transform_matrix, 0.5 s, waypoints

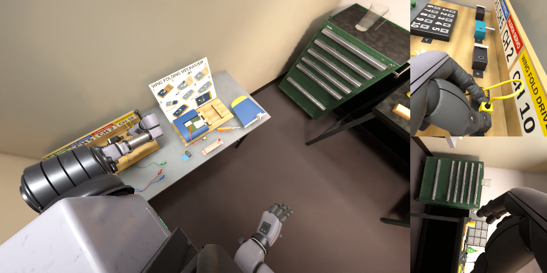R 343 -266 205, 60 -62 -51, 78 60 17, 96, tips 15 -12 123, 26 105 124, 5 106 125, -16 106 122, -40 102 103. L 132 638 67, 3 72 -69, 98 10 16, 0, tips 15 -36 124, 21 -58 127, 5 -44 63, -12 -43 56, -28 -40 51. Base. Head 46 69. Camera 199 40 873, 25 26 -93, 72 -70 0
right matrix: -0.201 0.778 0.595 0.343 0.502 0.604 -0.619 -0.266 -0.841 0.174 -0.512 0.205; gripper: 0.096; thumb: 0.015 -0.012 0.123; index: 0.026 0.105 0.124; middle: 0.005 0.106 0.125; ring: -0.016 0.106 0.122; little: -0.040 0.102 0.103
left matrix: -0.184 0.982 0.034 0.132 0.683 0.103 0.723 0.638 0.707 0.156 -0.690 0.067; gripper: 0.000; thumb: 0.015 -0.036 0.124; index: 0.021 -0.058 0.127; middle: 0.005 -0.044 0.063; ring: -0.012 -0.043 0.056; little: -0.028 -0.040 0.051
base: 0.000 0.000 0.000
head: 0.801 1.198

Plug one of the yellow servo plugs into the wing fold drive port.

right matrix: -0.201 0.778 0.596 0.343 0.502 0.604 -0.619 -0.266 -0.841 0.174 -0.512 0.205
left matrix: -0.159 0.986 0.053 0.131 0.684 0.071 0.726 0.637 0.712 0.151 -0.686 0.063; thumb: 0.017 -0.045 0.122; index: 0.020 -0.047 0.123; little: -0.027 -0.039 0.051
